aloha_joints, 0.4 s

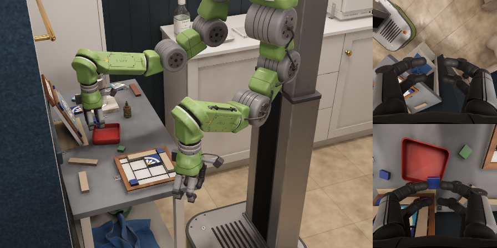R joints -6 6 48 50 131 133 47, 558 -150 75, -1 0 -100, 0 100 0, 18, tips 18 -18 131, 18 15 132, -18 12 131, -18 -12 130. L joints 30 -24 71 71 105 165 -54, 397 380 138, 0 -1 -100, 63 78 -1, 30, tips 18 23 130, 18 -23 130, -18 -23 131, -18 23 130. Torso joints 735. Base. Camera 771 1377 1049, -29 -79 -54, -94 35 -1
[0.527, -0.423, 1.240, 1.243, 1.835, 2.878, -0.948, 0.24, 0.018, 0.023, 0.130, 0.018, -0.023, 0.130, -0.018, -0.023, 0.131, -0.018, 0.023, 0.130, -0.099, 0.111, 0.845, 0.866, 2.290, 2.314, 0.817, 0.14, 0.018, -0.018, 0.131, 0.018, 0.015, 0.132, -0.018, 0.012, 0.131, -0.018, -0.012, 0.130, 0.735, 0.000, 0.000, 0.000]

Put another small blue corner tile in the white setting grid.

[0.527, -0.423, 1.240, 1.244, 1.836, 2.878, -0.948, 0.23, 0.018, 0.023, 0.130, 0.018, -0.023, 0.131, -0.018, -0.023, 0.131, -0.018, 0.022, 0.131, -0.339, 0.133, 0.754, 0.922, 2.310, 2.282, 1.078, 0.02, 0.018, -0.016, 0.130, 0.018, 0.012, 0.130, -0.018, 0.012, 0.131, -0.018, -0.012, 0.131, 0.735, 0.000, 0.000, 0.000]
